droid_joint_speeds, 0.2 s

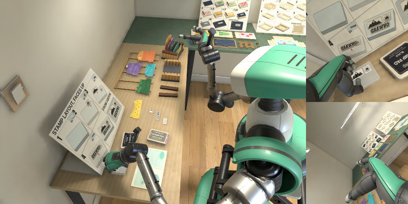R joints 48 13 -7 139 -53 -98 106, 492 -367 386, 94 -34 -1, -34 -94 -2, 96, tips 15 -12 123, 23 106 124, 6 106 125, -10 40 66, -21 39 60. L joints 86 62 -82 108 46 -66 72, 599 248 16, 3 -8 -100, -96 -27 -1, 17, tips 17 -25 106, 17 -70 107, 6 -44 74, -10 -41 65, -22 -40 57. Torso joints 145. Base. Camera 262 630 878, 28 -66 -70, -92 -39 0

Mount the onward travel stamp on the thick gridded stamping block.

[0.00, 0.00, 0.00, 0.00, 0.00, 0.00, 0.00, 0.00, 0.000, 0.000, 0.000, 0.000, 0.000, 0.000, 0.000, 0.000, 0.000, 0.000, 0.000, 0.000, 0.000, 0.000, 0.000, 0.06, -0.04, 0.03, -0.05, 0.14, -0.12, -0.11, 0.83, 0.000, 0.000, 0.000, 0.000, 0.000, 0.000, 0.000, 0.000, 0.000, 0.000, 0.005, 0.001, -0.001, 0.000, 0.007, 0.000, 0.000, 0.000, 0.00]
